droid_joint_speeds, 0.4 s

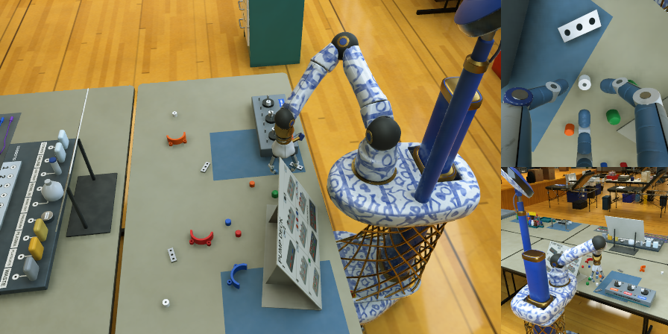R joints -99 -58 -116 130 -78 51 -52, 365 -155 857, 0 0 -100, 1 100 0, 49, tips 0 -32 147, 28 16 147, -28 16 146. Torso joints 580. Base. Camera 616 1058 2166, -7 -68 -73, -99 12 -1

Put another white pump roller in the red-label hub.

[-0.04, -0.03, -0.06, 0.00, -0.09, -0.03, 0.07, 0.66, 0.000, 0.000, 0.000, 0.000, 0.000, 0.000, 0.000, 0.000, 0.000, 0.000, 0.000, 0.000, 0.000]
